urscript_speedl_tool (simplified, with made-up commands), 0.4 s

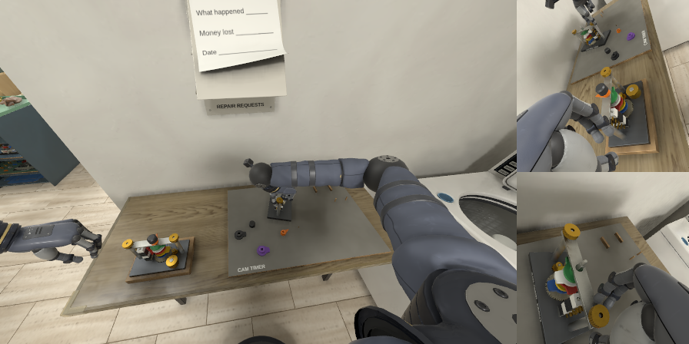R 83 525 447, -1 100 0, 81 1 58, 33, tips 10 23 124, 25 70 125, 7 72 126, -10 41 58, -22 40 52. L -459 465 205, 6 100 3, -85 7 -53, 18, tips 15 -30 124, 24 -63 126, 6 -63 125, -10 -40 66, -21 -39 60. Base. Camera 1509, 0 65 76, 100 0 0

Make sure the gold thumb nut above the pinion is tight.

right: speedl(in_tool([0.001, -0.001, -0.009, 0.00, 0.00, 0.00]), a=5)
right: rq_move(162)
right: set_thumb([0.007, 0.002, 0.000])
right: set_index([-0.003, -0.002, 0.000])
right: set_middle([0.000, 0.000, 0.000])
right: set_ring([0.000, -0.001, 0.014])
right: set_little([-0.001, 0.001, 0.012])
left: speedl(in_tool([0.000, 0.000, 0.000, 0.00, 0.00, 0.00]), a=5)
left: rq_move(206)
left: set_thumb([0.000, 0.000, 0.000])
left: set_index([0.000, 0.000, 0.000])
left: set_middle([0.000, 0.000, 0.000])
left: set_ring([0.000, 0.000, 0.000])
left: set_little([0.000, 0.000, 0.000])
set_base([0.000, 0.000, 0.000])
